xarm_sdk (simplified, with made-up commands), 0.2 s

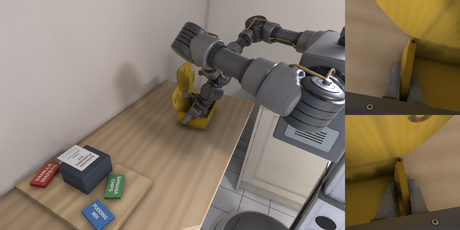R 583 -112 941, 53 9 -84, 29 -95 8, 21. L 522 84 930, 49 14 -86, 28 -96 0, 9. Base. Camera 48 785 1517, 52 -65 -55, -77 -63 3
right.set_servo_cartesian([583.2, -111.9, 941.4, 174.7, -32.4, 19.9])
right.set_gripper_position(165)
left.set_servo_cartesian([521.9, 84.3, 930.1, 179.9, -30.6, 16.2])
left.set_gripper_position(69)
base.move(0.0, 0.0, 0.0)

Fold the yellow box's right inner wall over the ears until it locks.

right.set_servo_cartesian([584.4, -115.8, 933.9, 177.4, -31.8, 18.1])
right.set_gripper_position(113)
left.set_servo_cartesian([523.8, 84.6, 923.3, 180.1, -32.5, 16.0])
left.set_gripper_position(0)
